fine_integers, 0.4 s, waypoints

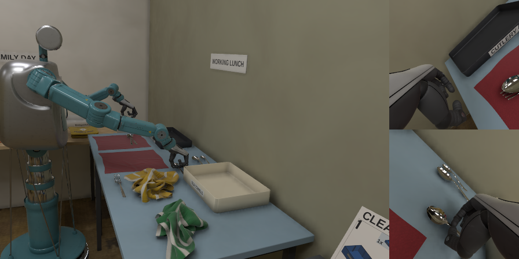R 646 -448 3, 0 0 -100, 100 0 0, 0, tips 18 36 106, 19 51 107, 7 44 71. L 536 269 103, 0 0 -100, -100 0 0, 11, tips 17 -28 106, 18 -66 108, 7 -44 74. Base. Camera 160 -1744 551, 38 89 -24, 92 -38 5
64650,-44804,320,22221,22200,0,0,1769,3598,10578,1937,5117,10719,678,4399,7137,53626,26856,10334,22245,-22165,-32,1149,1707,-2813,10601,1760,-6573,10763,651,-4351,7370,0,0,0

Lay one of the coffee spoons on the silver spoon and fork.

64651,-44791,1273,22219,22203,0,40,1776,3865,10477,2008,4813,10572,679,4405,6641,53627,26869,10354,22244,-22165,-33,1159,1699,-2807,10601,1826,-6526,10753,651,-4359,7305,0,0,0
